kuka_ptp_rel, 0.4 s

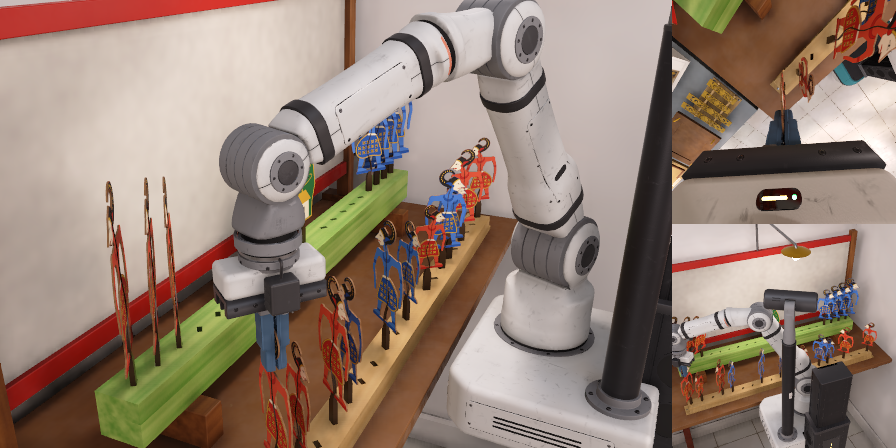R joints -68 26 85 0 70 105, 267 525 1044, -1 -1 -100, -60 -80 1, 2. Torso joints 447. Base. Camera -90 1073 1468, 42 -82 -38, -89 -46 0

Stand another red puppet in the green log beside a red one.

PTP_REL {A1 0.20, A2 -1.51, A3 -5.96, A4 -0.01, A5 7.49, A6 -1.42}
GRIP(0.0)
